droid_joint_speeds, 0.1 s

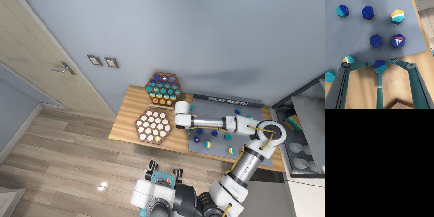R joints 118 28 -105 128 101 -92 -44, 469 -89 21, 6 -28 -96, -76 61 -22, 38, tips 0 -24 200, 22 13 200, -22 13 199. Torso joints 271. Base. Camera 132 11 878, 46 13 -88, 26 -97 0

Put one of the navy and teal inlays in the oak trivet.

[0.04, -0.04, 0.05, -0.05, 0.08, -0.03, -0.01, 0.88, 0.000, 0.040, -0.009, -0.050, -0.030, -0.019, 0.050, -0.030, -0.019, 0.000, 0.000, 0.000, 0.00]
